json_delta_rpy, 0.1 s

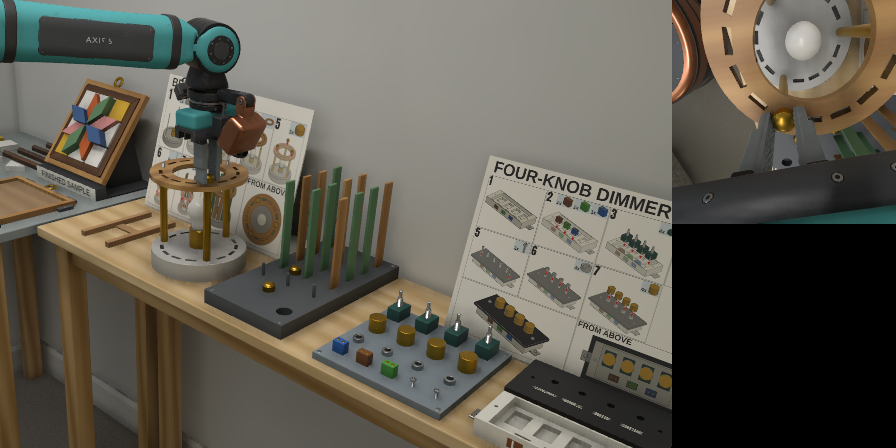R 616 -265 201, 1 0 -100, 99 -12 1, 21. Camera -410 -1043 619, 83 42 -36, 47 -88 7

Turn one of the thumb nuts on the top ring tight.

{"arm": {"position": {"x": 0.2, "y": -0.7, "z": 0.0}, "rotation": {"roll": 0.1, "pitch": 0.5, "yaw": -11.7}, "grip": 0.10}}
